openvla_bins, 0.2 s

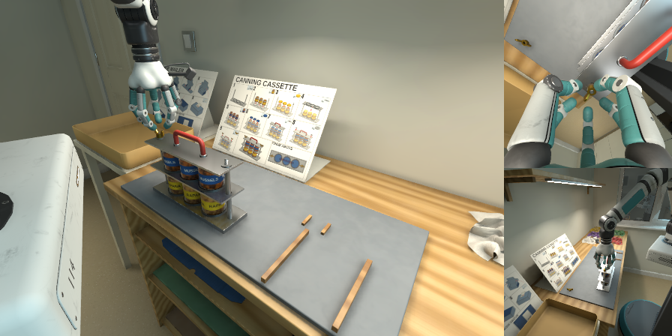R -246 -123 677, 1 87 49, -77 31 -55, 40, tips 0 -28 147, 28 -9 146, 17 23 147, -17 23 147, -27 -9 146. Base. Camera 1252, -1 -88 -48

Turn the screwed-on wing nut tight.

129 129 126 128 102 114 27 128 132 126 123 130 126 125 124 125 131 124 125 134 130 125 128 128 128
